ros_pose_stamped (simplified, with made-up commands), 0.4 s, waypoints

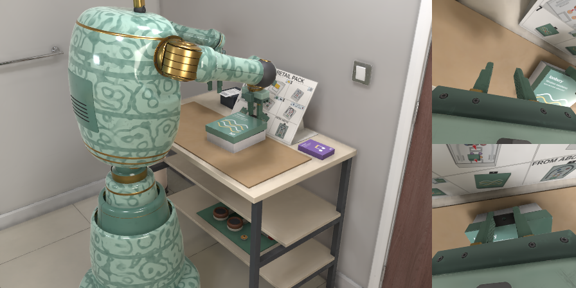R 559 -43 77, 1 -1 -100, 8 -100 1, 34. L 511 160 151, 1 0 -100, 23 -97 0, 40. Base. Camera -641 -1323 844, 55 70 -45, 79 -62 -1
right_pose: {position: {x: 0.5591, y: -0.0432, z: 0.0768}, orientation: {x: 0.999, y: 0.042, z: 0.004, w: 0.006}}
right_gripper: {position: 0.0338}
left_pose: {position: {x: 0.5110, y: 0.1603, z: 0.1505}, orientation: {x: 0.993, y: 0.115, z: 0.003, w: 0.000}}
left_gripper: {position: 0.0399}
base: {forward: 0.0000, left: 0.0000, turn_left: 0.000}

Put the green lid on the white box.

right_pose: {position: {x: 0.5594, y: -0.0437, z: 0.0670}, orientation: {x: 0.999, y: 0.042, z: 0.003, w: 0.006}}
right_gripper: {position: 0.0273}
left_pose: {position: {x: 0.5109, y: 0.1601, z: 0.1506}, orientation: {x: 0.993, y: 0.115, z: 0.003, w: 0.000}}
base: {forward: -0.0001, left: 0.0000, turn_left: 0.000}
